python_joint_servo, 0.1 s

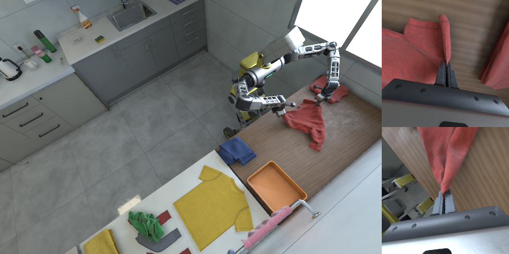R joints 127 38 -126 128 -68 51 10, 331 -86 124, 0 25 -97, 91 -41 -11, 3. L joints 108 55 -120 107 97 -72 42, 426 260 58, -1 -2 -100, 11 99 -2, 3. Torso joints 331. Base. Camera 706 -923 1345, -49 18 -86, 55 82 -14
right.servo_j([2.213, 0.660, -2.192, 2.232, -1.195, 0.886, 0.169])
right.gripper.move(0.003)
left.servo_j([1.879, 0.958, -2.095, 1.859, 1.687, -1.257, 0.728])
left.gripper.move(0.003)
torso.move(0.331)
base.move(0.000, 0.000, 0.000)

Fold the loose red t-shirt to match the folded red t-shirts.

right.servo_j([2.241, 0.672, -2.189, 2.207, -1.145, 0.909, 0.272])
right.gripper.move(0.005)
left.servo_j([1.904, 0.965, -2.071, 1.857, 1.730, -1.294, 0.771])
left.gripper.move(0.000)
